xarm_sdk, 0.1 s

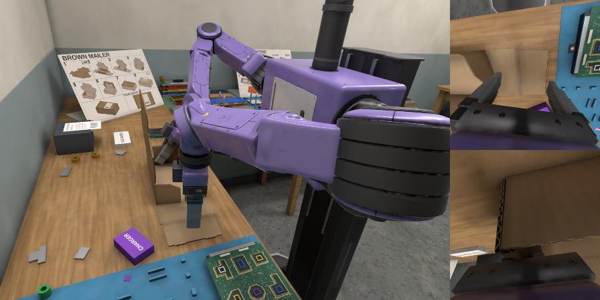R 441 -211 24, 57 1 -82, -3 100 -1, 14. L 396 94 60, 1 -8 -100, 20 98 -7, 94. Base. Camera 503 572 455, -31 -84 -45, -95 31 6
right.set_servo_cartesian([440.5, -210.5, 24.0, -179.2, 35.0, -177.8])
right.set_gripper_position(124)
left.set_servo_cartesian([395.8, 93.7, 60.5, -175.8, 1.2, 168.6])
left.set_gripper_position(849)
base.move(0.0, 0.0, 0.0)

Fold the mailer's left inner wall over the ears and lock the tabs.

right.set_servo_cartesian([442.4, -211.8, 20.8, -178.9, 36.1, -178.0])
right.set_gripper_position(99)
left.set_servo_cartesian([395.5, 105.5, 30.4, -175.3, 0.7, 177.0])
base.move(-0.1, 0.0, 0.0)
